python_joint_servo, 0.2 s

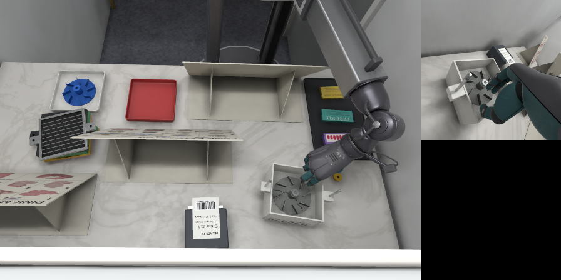R joints -12 88 249 -36 -81 81, 821 57 134, 0 0 -100, 41 -91 0, 34, tips 15 23 122, 23 72 123, 6 72 123, -8 31 78, -18 32 70. Torso joints 704. Base. Camera 1032 -267 902, -40 4 -92, 3 100 3
arm.servo_j([-0.208, 1.531, 0.249, -0.634, -1.410, 1.419])
arm.gripper.move(0.034)
arm.move_thumb(0.015, 0.023, 0.122)
arm.move_index(0.023, 0.072, 0.123)
arm.move_middle(0.006, 0.072, 0.123)
arm.move_ring(-0.008, 0.031, 0.078)
arm.move_little(-0.018, 0.032, 0.070)
torso.move(0.704)
base.move(0.000, 0.000, 0.000)

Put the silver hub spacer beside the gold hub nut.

arm.servo_j([-0.154, 1.518, 0.263, -0.632, -1.346, 1.352])
arm.gripper.move(0.033)
arm.move_middle(0.007, 0.072, 0.123)
arm.move_ring(-0.009, 0.031, 0.078)
arm.move_little(-0.018, 0.032, 0.071)
